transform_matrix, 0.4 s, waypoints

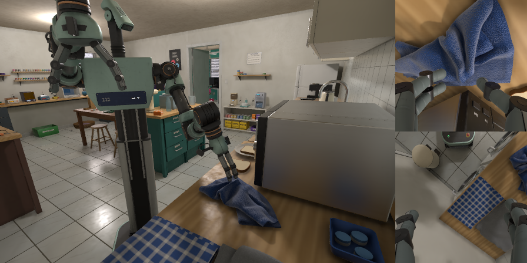R 623 13 1330, 0 0 -100, 0 100 0, 126, tips 0 -75 146, 12 74 147, -12 74 147. L 540 401 1000, 13 32 -94, -99 5 -12, 46, tips 0 32 145, 12 -30 147, -12 -31 146. Camera 1132 167 1347, -94 19 -29, 21 98 -3
right matrix: -1.000 0.000 -0.002 0.623 0.000 1.000 -0.002 0.013 0.002 -0.002 -1.000 1.330; gripper: 0.126; thumb: 0.000 -0.075 0.146; index: 0.012 0.074 0.147; middle: -0.012 0.074 0.147
left matrix: -0.012 -0.992 0.128 0.540 -0.946 0.053 0.321 0.401 -0.325 -0.117 -0.938 1.000; gripper: 0.046; thumb: 0.000 0.032 0.145; index: 0.012 -0.030 0.147; middle: -0.012 -0.031 0.146

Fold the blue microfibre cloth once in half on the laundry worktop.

right matrix: -1.000 0.000 -0.003 0.623 0.000 1.000 -0.003 0.013 0.003 -0.003 -1.000 1.330
left matrix: -0.222 -0.956 0.194 0.522 -0.969 0.238 0.063 0.367 -0.106 -0.174 -0.979 0.997; index: 0.012 -0.031 0.146
